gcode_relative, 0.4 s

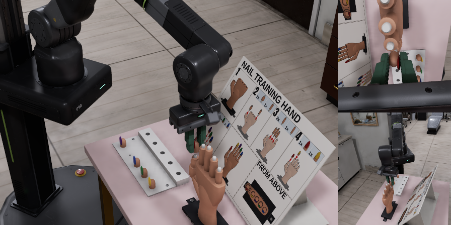R 629 -218 198, 2 4 -100, -57 -82 -4, 17. Camera 1022 -1111 1018, -37 71 -60, 89 46 0

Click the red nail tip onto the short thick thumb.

G91 G1 X0.0 Y0.5 Z-10.7 A0.0 B0.0 C0.0 S0.6
